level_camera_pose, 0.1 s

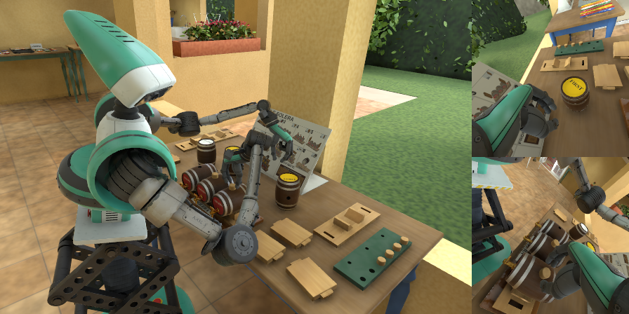R -1 556 926, 0 100 1, -63 -1 77, 35, tips 15 21 124, 24 72 125, 6 72 125, -10 40 66, -22 39 59. L 186 550 1111, -16 96 -22, -95 -9 30, 16, tips 15 -31 124, 24 -62 125, 6 -62 125, -10 -40 66, -21 -39 60. Base. Camera 712, 1 44 90, 100 -2 0
R500639482500600501437499577035t500500500i500500500m500500500r500500500l500500500 L546638528484596478405491530016t500500500i500500500m500500500r500500500l500500500 B500500500

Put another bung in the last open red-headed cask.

R500636482500600501437499577035m500499500r500500499 Li499500500
